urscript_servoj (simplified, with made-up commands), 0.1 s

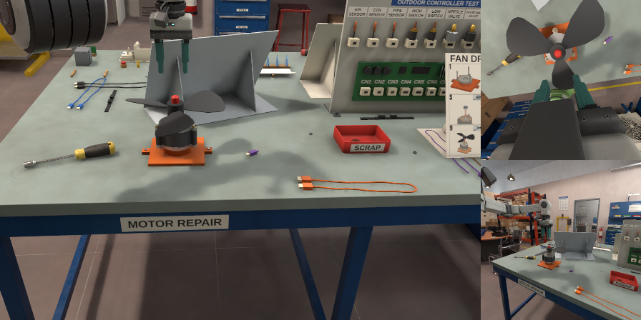R joints -48 84 85 103 -85 -96 -67, 773 -36 1141, 1 0 -100, 21 -98 0, 47. Torso joints 566. Base. Camera -211 -298 1479, 86 8 -51, 11 -99 4
servoj([-0.8328, 1.4680, 1.4791, 1.8051, -1.4844, -1.6792, -1.1711])
rq_move(126)
set_torso([0.566])
set_base([0.000, 0.000, 0.0000])

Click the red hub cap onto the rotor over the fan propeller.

servoj([-0.8379, 1.4809, 1.4313, 1.8536, -1.5266, -1.7305, -1.2147])
rq_move(30)
set_torso([0.565])
